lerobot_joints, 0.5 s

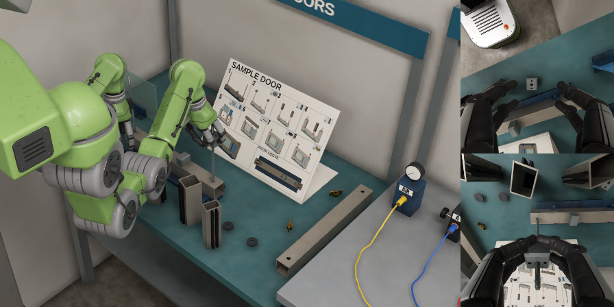R joints -25 16 45 51 131 121 71, 610 16 988, 26 -1 -96, 0 100 -1, 0, tips 18 -6 143, 18 6 142, -18 26 147, -18 -27 147. L joints 10 0 36 76 59 -146 -65, 503 273 909, 0 0 -100, 40 92 0, 62, tips 18 39 147, 18 -39 146, -18 -39 146, -18 39 146. Torso joints 775. Base. Camera -391 -980 2121, 57 52 -64, 68 -74 1
{"right_j1.pos": -25.0, "right_j2.pos": 16.2, "right_j3.pos": 44.9, "right_j4.pos": 50.9, "right_j5.pos": 131.5, "right_j6.pos": 121.4, "right_j7.pos": 71.4, "right_grip.pos": 0, "right_thumb_x.pos": 18.4, "right_thumb_y.pos": -6.4, "right_thumb_z.pos": 142.9, "right_index_x.pos": 18.4, "right_index_y.pos": 5.9, "right_index_z.pos": 142.0, "right_middle_x.pos": -18.4, "right_middle_y.pos": 26.5, "right_middle_z.pos": 147.2, "right_ring_x.pos": -18.4, "right_ring_y.pos": -26.8, "right_ring_z.pos": 147.1, "left_j1.pos": 10.2, "left_j2.pos": 0.3, "left_j3.pos": 36.2, "left_j4.pos": 75.9, "left_j5.pos": 59.2, "left_j6.pos": -146.5, "left_j7.pos": -64.7, "left_grip.pos": 49, "left_thumb_x.pos": 18.4, "left_thumb_y.pos": 39.1, "left_thumb_z.pos": 146.7, "left_index_x.pos": 18.4, "left_index_y.pos": -39.2, "left_index_z.pos": 146.4, "left_middle_x.pos": -18.4, "left_middle_y.pos": -39.2, "left_middle_z.pos": 146.4, "left_ring_x.pos": -18.4, "left_ring_y.pos": 39.4, "left_ring_z.pos": 146.4, "t1.pos": 775.0, "forward.pos": 0.0, "left.pos": 0.0, "turn_left.pos": 0.0}

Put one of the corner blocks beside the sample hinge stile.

{"right_j1.pos": -24.9, "right_j2.pos": 18.1, "right_j3.pos": 29.1, "right_j4.pos": 50.1, "right_j5.pos": 142.5, "right_j6.pos": 100.1, "right_j7.pos": 84.0, "right_grip.pos": 0, "right_thumb_x.pos": 18.4, "right_thumb_y.pos": 0.2, "right_thumb_z.pos": 140.0, "right_index_x.pos": 18.4, "right_index_y.pos": -4.6, "right_index_z.pos": 136.8, "right_middle_x.pos": -18.4, "right_middle_y.pos": -2.0, "right_middle_z.pos": 137.5, "right_ring_x.pos": -18.4, "right_ring_y.pos": 0.7, "right_ring_z.pos": 137.3, "left_j1.pos": 10.2, "left_j2.pos": 0.3, "left_j3.pos": 36.2, "left_j4.pos": 75.9, "left_j5.pos": 59.2, "left_j6.pos": -146.5, "left_j7.pos": -64.7, "left_grip.pos": 50, "left_thumb_x.pos": 18.4, "left_thumb_y.pos": 39.0, "left_thumb_z.pos": 146.0, "left_index_x.pos": 18.4, "left_index_y.pos": -39.8, "left_index_z.pos": 146.1, "left_middle_x.pos": -18.4, "left_middle_y.pos": -39.8, "left_middle_z.pos": 146.1, "left_ring_x.pos": -18.4, "left_ring_y.pos": 40.0, "left_ring_z.pos": 146.2, "t1.pos": 775.1, "forward.pos": 0.2, "left.pos": 0.0, "turn_left.pos": 0.0}
